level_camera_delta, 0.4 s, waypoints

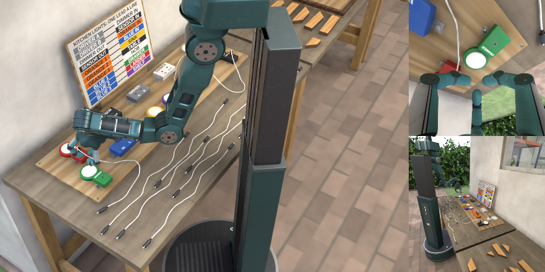R -406 1247 1117, -30 95 -4, -40 -16 -90, 24, tips 0 -21 136, 18 10 136, -17 10 136. Base. Camera 1346, 1 71 70, 100 -1 0

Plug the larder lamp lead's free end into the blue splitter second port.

R523500470466566529501t500500500i500500500m500500500 B500500500
